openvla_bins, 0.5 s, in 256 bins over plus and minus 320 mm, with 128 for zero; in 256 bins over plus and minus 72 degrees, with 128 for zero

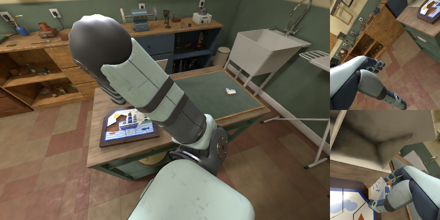R -110 -47 652, 4 54 84, 44 -76 47, 35, tips 13 7 104, 13 71 105, 5 37 53, -9 36 46. L -521 310 129, -1 60 80, 42 73 -54, 81, tips 13 10 103, 18 -89 104, 3 -90 105, -11 -90 102. Base. Head -55 53. Camera 566, 0 -61 -80

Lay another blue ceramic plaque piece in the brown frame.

81 151 112 132 130 128 61 128 128 128 128 128 128 128 128 128 128 128 128 128 128 128 128 128 128 255 128 128 128 128 128 128 128 128 128 128 128 128 128 128 128 128 128
